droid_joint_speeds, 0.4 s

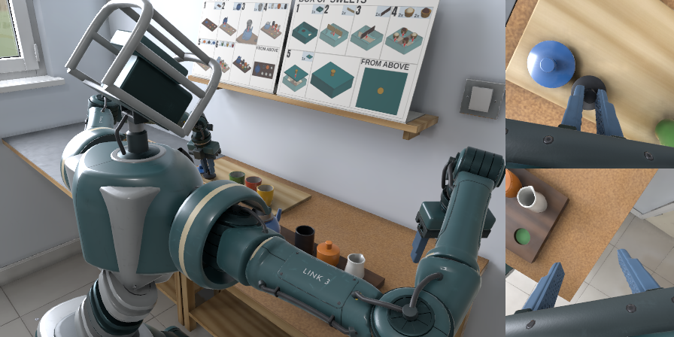R joints 73 94 -51 104 -75 99 -31, 363 -469 187, 19 18 -97, 70 -72 1, 72. L joints 111 62 -122 92 -91 65 46, 530 395 45, 26 6 -96, 27 -96 1, 17. Torso joints 265. Base. Camera -332 -639 631, 67 63 -40, 69 -72 1

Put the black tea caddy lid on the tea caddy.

[0.00, 0.00, 0.00, 0.00, 0.00, 0.00, 0.00, 0.34, 0.02, 0.00, 0.01, 0.00, 0.01, 0.03, -0.01, 0.92, 0.000, 0.000, 0.000, 0.000]
